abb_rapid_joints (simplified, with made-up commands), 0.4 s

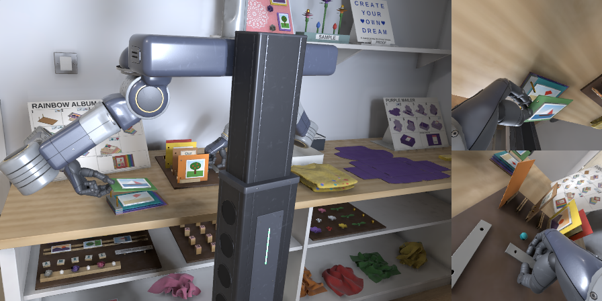R joints 61 54 -83 73 89 -73 -75, 481 -245 4, 0 0 -100, 19 98 0, 9, tips 17 29 106, 18 62 107, 6 44 72, -10 40 64, -22 40 57. L joints 82 58 -95 86 102 -99 75, 323 232 82, -42 -90 -12, -2 -12 99, 0, tips 14 -42 124, 23 -54 125, 6 -54 125, -10 -43 55, -22 -42 51. Torso joints 582. Base. Camera -763 532 556, 79 -53 -30, -54 -84 6
T_ROB_R: MoveAbsJ [61.1,54.0,-83.0,72.6,89.3,-73.0,-75.3], v10, fine, tool0;
T_ROB_R: g_MoveTo 8.8;
T_ROB_R: Set_thumb [17.4,29.2,106.0];
T_ROB_R: Set_index [17.8,62.4,107.4];
T_ROB_R: Set_middle [6.4,43.7,72.3];
T_ROB_R: Set_ring [-9.9,40.3,64.0];
T_ROB_R: Set_little [-21.6,39.5,57.5];
T_ROB_L: MoveAbsJ [81.6,58.2,-95.3,85.8,102.0,-98.7,74.6], v10, fine, tool0;
T_ROB_L: g_MoveTo 0.0;
T_ROB_L: Set_thumb [14.1,-42.1,124.3];
T_ROB_L: Set_index [23.3,-54.1,125.3];
T_ROB_L: Set_middle [6.3,-53.9,125.2];
T_ROB_L: Set_ring [-9.7,-43.4,55.5];
T_ROB_L: Set_little [-21.9,-42.0,50.6];
Set_torso [582.3];
Set_base [0.0,0.0,0.0];

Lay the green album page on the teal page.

T_ROB_R: MoveAbsJ [61.7,55.1,-82.2,74.9,89.4,-74.5,-73.2], v40, fine, tool0;
T_ROB_R: g_MoveTo 0.0;
T_ROB_R: Set_thumb [17.8,31.4,105.0];
T_ROB_R: Set_index [18.3,58.6,106.4];
T_ROB_R: Set_middle [6.4,43.6,68.5];
T_ROB_R: Set_ring [-9.9,40.2,59.7];
T_ROB_R: Set_little [-20.8,40.0,54.6];
T_ROB_L: MoveAbsJ [81.7,58.2,-95.3,85.9,102.1,-98.7,74.5], v10, fine, tool0;
T_ROB_L: Set_thumb [14.5,-59.0,117.3];
T_ROB_L: Set_index [21.6,-45.8,122.1];
T_ROB_L: Set_middle [5.8,-46.5,121.7];
T_ROB_L: Set_ring [-9.9,-42.8,55.7];
T_ROB_L: Set_little [-21.5,-42.0,50.5];
Set_base [-0.1,0.0,0.0];
